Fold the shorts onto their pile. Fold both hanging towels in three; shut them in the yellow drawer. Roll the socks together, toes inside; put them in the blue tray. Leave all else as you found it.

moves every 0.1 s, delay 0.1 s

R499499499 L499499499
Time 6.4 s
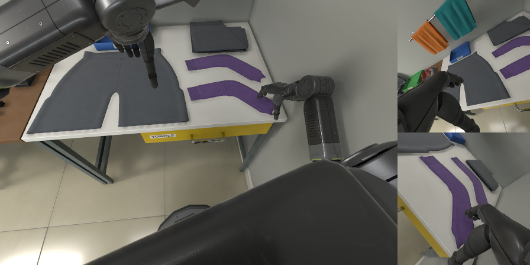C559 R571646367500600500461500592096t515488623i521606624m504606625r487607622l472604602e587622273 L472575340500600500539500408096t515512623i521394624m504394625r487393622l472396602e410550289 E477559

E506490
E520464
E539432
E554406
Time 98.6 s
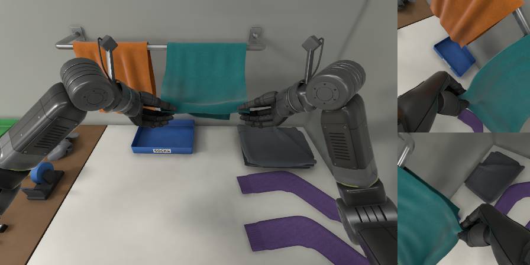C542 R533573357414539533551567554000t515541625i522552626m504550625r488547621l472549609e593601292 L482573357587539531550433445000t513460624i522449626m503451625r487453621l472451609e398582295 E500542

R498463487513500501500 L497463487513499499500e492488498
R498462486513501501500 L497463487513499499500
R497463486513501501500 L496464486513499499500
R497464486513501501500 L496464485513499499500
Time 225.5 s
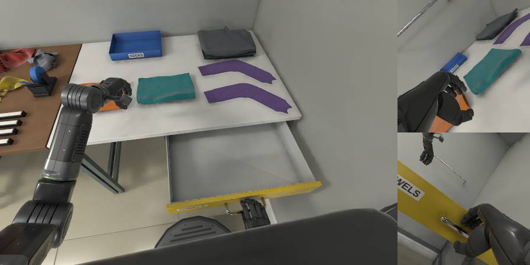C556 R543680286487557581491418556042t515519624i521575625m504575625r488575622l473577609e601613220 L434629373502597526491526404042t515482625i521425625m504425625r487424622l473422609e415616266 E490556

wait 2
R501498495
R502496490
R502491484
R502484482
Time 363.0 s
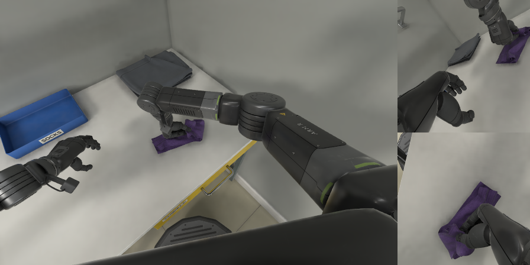C556 R490650351573562529442578477001t516535626i517552626m502549626r488547622l473549609e539586319 L416637318505597525484526405048t515485625i521421625m504422625r487421621l473419609e369575219 E490556

R497502497
R500500499500499501500
hold
hold
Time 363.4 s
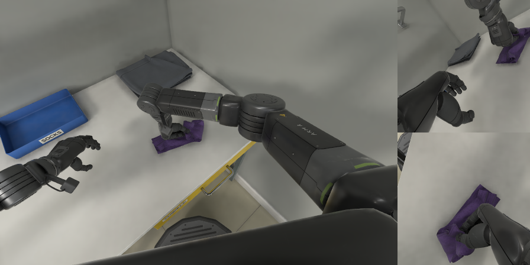C556 R489651350570564530441577475001t516535626i517552626m502549626r488547622l473549609e539587319 L416637318505597525484526405048t515485625i521421625m504422625r487421621l473419609e369575219 E490556

R500496499499500502500
R498493499498500504500t501521493i503491497m502498498r499505500l499505501
R496493498498500504500t500505497i503503499m501509499r499515502l498513501
R496494497t499494498i502512500m501516500r500516500l500516500
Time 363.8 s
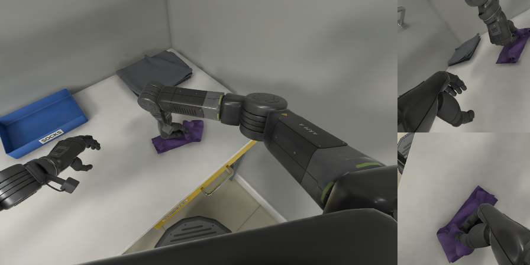C556 R488649350568567529438574473002t517535626i519553626m503550626r487550622l472552610e540586319 L416637318505597525484526405048t515485625i521421625m504422625r487421621l473419609e369575219 E490556

R495495496499500502500t498491498i502513499m501514499r501510499l500511500
R494496496t498491500i502512499m501510500r501507499l501506499
Rt499496500i501505499m500503499l500504499
R500499499500500501500i500501500r500503500
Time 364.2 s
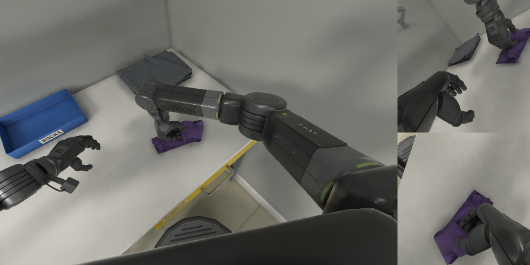C556 R485648348566569528437572472025t515527624i521567625m504566625r488564622l472566609e540586319 L416637318505597525484526405048t515485625i521421625m504422625r487421621l473419609e369575219 E490556

R501499500t500501500i500498500m500499500l500502500
hold
Ri500499500
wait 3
R501497500499501502500t500495500i500504500m500504500r500505500l500505500
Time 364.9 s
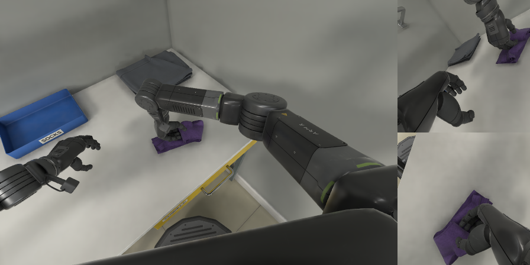C556 R485648348566570528436572472023t515528624i521566625m504566625r488566622l473568609e540586319 L416637318505597525484526405048t515485625i521421625m504422625r487421621l473419609e369575219 E490556

R502495500498501504500t500490500i500510500m500510500r500510500l500510500
R503491501497501507500t500489500i500511500m500511500r500511500l500511500
R504488501496501511500
R505487502495501514500e526499505
